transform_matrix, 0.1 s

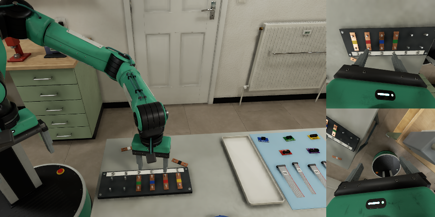R 547 17 222, 0 0 -100, 0 -100 0, 110. L 689 299 57, 0 0 -100, -83 -55 0, 70. Camera 1023 -22 621, -54 61 -58, 75 66 -1
right matrix: 1.000 0.000 -0.002 0.547 0.000 -1.000 -0.002 0.017 -0.002 0.002 -1.000 0.222; gripper: 0.110
left matrix: 0.554 -0.833 -0.004 0.689 -0.833 -0.554 -0.002 0.299 0.000 0.005 -1.000 0.057; gripper: 0.070

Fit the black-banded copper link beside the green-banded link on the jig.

right matrix: 1.000 0.000 -0.001 0.547 0.000 -1.000 0.000 0.017 -0.001 0.000 -1.000 0.222
left matrix: 0.463 -0.886 0.003 0.701 -0.886 -0.463 0.001 0.349 0.000 -0.003 -1.000 0.057; gripper: 0.081
